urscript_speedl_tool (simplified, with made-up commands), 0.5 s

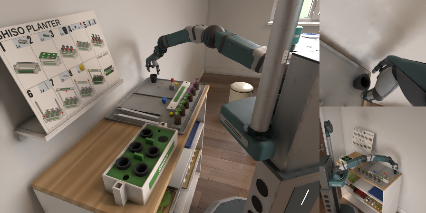R -60 497 1307, 11 98 14, -78 0 63, 40, tips 15 9 124, 15 84 125, 6 43 74. Base. Camera 1438, -2 51 86, 100 4 0

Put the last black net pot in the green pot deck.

speedl(in_tool([0.006, 0.001, 0.027, 0.00, 0.00, 0.00]), a=5)
rq_move(149)
set_thumb([0.000, 0.000, 0.000])
set_index([0.000, 0.000, 0.000])
set_middle([0.000, 0.000, 0.000])
set_base([0.000, 0.000, 0.000])
